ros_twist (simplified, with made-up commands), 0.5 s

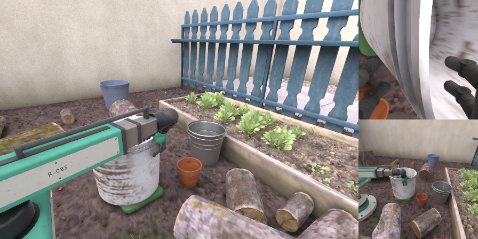R 592 304 342, -12 58 -81, -19 79 59, 82, tips 18 -56 147, 18 42 147, -18 43 147, -18 -47 147. Camera 222 -512 849, 51 77 -38, 84 -55 1

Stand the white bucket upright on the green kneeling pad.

twist: {linear: {x: 0.000, y: 0.000, z: 0.000}, angular: {x: 0.00, y: 0.00, z: 0.00}}
gripper: {position: 0.077}
thumb: {thumb_x: 0.000, thumb_y: 0.014, thumb_z: 0.000}
index: {index_x: 0.000, index_y: 0.002, index_z: 0.001}
middle: {middle_x: 0.000, middle_y: 0.000, middle_z: 0.000}
ring: {ring_x: 0.000, ring_y: 0.000, ring_z: 0.000}
